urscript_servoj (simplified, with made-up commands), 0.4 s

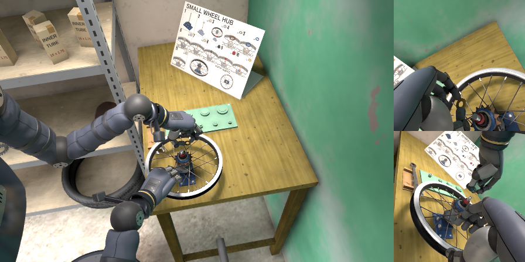R joints 28 11 -68 104 14 -48 20, 404 165 115, 18 29 -94, 50 80 34, 40, tips 15 20 124, 21 75 125, 4 74 126, -12 75 122, -27 77 109. L joints 4 15 2 120 7 -85 19, 497 283 144, 5 -5 -100, -97 -24 -3, 6, tips 17 -32 106, 18 -61 109, 7 -45 63, -10 -43 56, -22 -42 51. Torso joints 776. Base. Camera 475 -289 897, 6 63 -77, 98 -17 -6
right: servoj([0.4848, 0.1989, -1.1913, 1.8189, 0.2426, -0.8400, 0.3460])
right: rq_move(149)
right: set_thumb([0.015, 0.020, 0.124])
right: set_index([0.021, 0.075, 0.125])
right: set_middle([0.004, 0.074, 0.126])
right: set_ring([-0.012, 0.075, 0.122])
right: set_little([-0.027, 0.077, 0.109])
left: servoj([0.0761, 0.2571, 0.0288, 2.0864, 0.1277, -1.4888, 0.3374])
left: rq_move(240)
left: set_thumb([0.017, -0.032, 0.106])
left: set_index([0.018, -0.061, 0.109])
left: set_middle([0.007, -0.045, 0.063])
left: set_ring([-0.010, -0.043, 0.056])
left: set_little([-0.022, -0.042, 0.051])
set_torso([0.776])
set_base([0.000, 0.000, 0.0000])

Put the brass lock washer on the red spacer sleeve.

right: servoj([0.4844, 0.1988, -1.1912, 1.8192, 0.2416, -0.8403, 0.3462])
right: rq_move(148)
right: set_thumb([0.015, 0.019, 0.124])
right: set_middle([0.004, 0.074, 0.125])
right: set_ring([-0.012, 0.074, 0.121])
left: servoj([0.0336, 0.2252, -0.0082, 2.1587, 0.0680, -1.5306, 0.3759])
left: rq_move(255)
left: set_thumb([0.018, -0.037, 0.103])
left: set_index([0.019, -0.052, 0.104])
left: set_middle([0.007, -0.045, 0.062])
left: set_ring([-0.010, -0.043, 0.057])
set_base([0.000, 0.000, 0.0001])
